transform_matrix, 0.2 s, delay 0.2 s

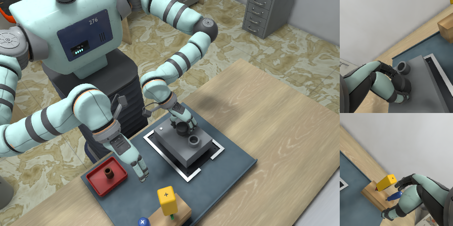R 568 -161 289, 1 2 -100, 100 0 1, 62, tips 12 2 105, 18 77 106, 3 77 105. L 488 80 131, 1 -1 -100, -88 -48 0, 41, tips 13 -10 105, 18 -64 106, 3 -64 106. Base. Camera 864 -262 877, -49 37 -79, 66 75 -5
right matrix: 0.001 1.000 0.014 0.568 1.000 -0.001 0.018 -0.161 0.018 0.014 -1.000 0.289; gripper: 0.062; thumb: 0.012 0.002 0.105; index: 0.018 0.077 0.106; middle: 0.003 0.077 0.105
left matrix: 0.482 -0.876 0.006 0.488 -0.876 -0.482 -0.008 0.080 0.010 -0.001 -1.000 0.131; gripper: 0.041; thumb: 0.013 -0.010 0.105; index: 0.018 -0.064 0.106; middle: 0.003 -0.064 0.106
base: 0.000 0.000 0.000

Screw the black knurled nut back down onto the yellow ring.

right matrix: 0.001 1.000 0.014 0.568 1.000 -0.001 0.017 -0.161 0.017 0.014 -1.000 0.289; thumb: 0.013 0.002 0.104; index: 0.018 0.077 0.105
left matrix: 0.297 -0.955 -0.005 0.487 -0.955 -0.297 -0.001 0.080 0.000 0.006 -1.000 0.131; gripper: 0.023; thumb: 0.014 -0.029 0.102; index: 0.017 -0.052 0.103; middle: 0.003 -0.059 0.104
